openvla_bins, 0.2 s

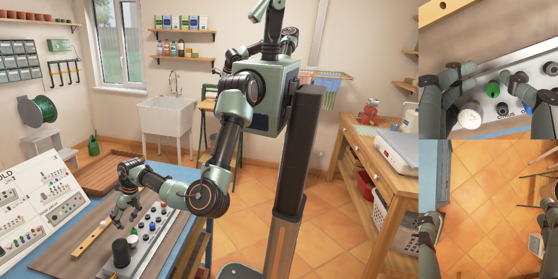R 54 -277 1427, -31 69 65, 16 -64 76, 126, tips 0 -75 146, 12 74 147, -12 74 147. L -315 310 907, -22 89 40, 64 -18 74, 29, tips 0 23 145, 12 -23 146, -12 -23 146. Base. Camera 745, 3 -92 -39

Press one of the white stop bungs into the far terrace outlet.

128 128 128 128 128 128 255 128 128 128 128 128 128 128 128 128 97 124 141 135 113 139 59 128 128 128 128 128 128 128 128 128 128 128 128
